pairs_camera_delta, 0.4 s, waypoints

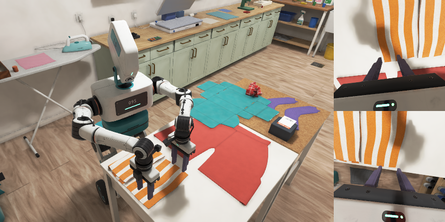R -93 344 991, -3 81 59, 71 43 -56, 55. L 59 260 1116, -3 81 59, -70 -44 56, 55. Base. Camera 1099, 3 -81 -59

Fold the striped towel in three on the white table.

R: position x=+27 y=+42 z=+22 | L: position x=+27 y=+43 z=+22 | base forward=+0 left=+0 turn_left=+0.0
